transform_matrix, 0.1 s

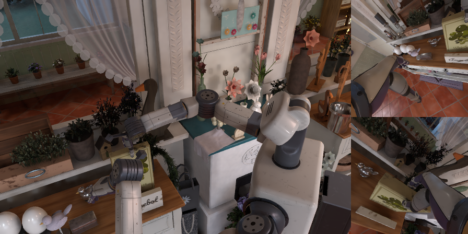R 693 -78 1170, -1 0 -100, 77 -64 0, 30, tips 15 21 125, 24 66 126, 7 66 126, -10 43 56, -22 42 51. L 551 233 1247, 0 0 -100, -100 0 0, 96, tips 15 12 123, 21 -106 124, 4 -106 125, -13 -107 122, -28 -104 102. Base. Camera 41 715 2032, 38 -73 -57, -90 -44 -4
right matrix: 0.639 0.769 -0.007 0.693 0.769 -0.639 -0.004 -0.078 -0.007 -0.003 -1.000 1.170; gripper: 0.030; thumb: 0.015 0.021 0.125; index: 0.024 0.066 0.126; middle: 0.007 0.066 0.126; ring: -0.010 0.043 0.056; little: -0.022 0.042 0.051
left matrix: 0.000 -1.000 -0.001 0.551 -1.000 0.000 0.000 0.233 0.000 0.001 -1.000 1.247; gripper: 0.096; thumb: 0.015 0.012 0.123; index: 0.021 -0.106 0.124; middle: 0.004 -0.106 0.125; ring: -0.013 -0.107 0.122; little: -0.028 -0.104 0.102
base: 0.000 0.000 0.000

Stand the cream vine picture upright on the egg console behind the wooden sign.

right matrix: 0.639 0.769 -0.001 0.695 0.769 -0.639 -0.002 -0.077 -0.002 0.001 -1.000 1.139; gripper: 0.016; thumb: 0.017 0.049 0.117; index: 0.022 0.053 0.122; middle: 0.006 0.053 0.120; ring: -0.010 0.042 0.056; little: -0.022 0.041 0.051
left matrix: 0.000 -1.000 0.000 0.550 -1.000 0.000 0.000 0.233 0.000 0.000 -1.000 1.247
base: 0.000 0.000 -0.001
